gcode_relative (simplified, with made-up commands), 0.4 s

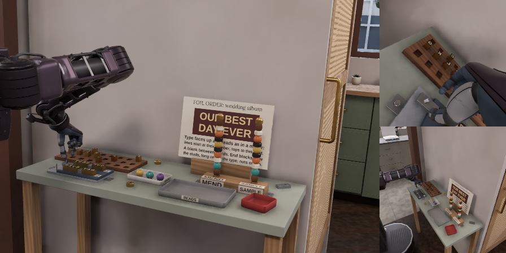R 436 78 49, 1 -6 -100, 98 18 0, 16, tips 13 19 105, 13 59 106, 5 36 61, -8 34 54, -18 33 49. Base. Camera -541 -975 462, 83 51 -21, 53 -85 5

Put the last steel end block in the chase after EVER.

G91 G1 X-11.9 Y-54.0 Z18.2 A-3.1 B-0.6 C28.8 S16.4
M100 (ring) 0.0 -0.1 1.2
M100 (little) -0.2 -0.1 1.3
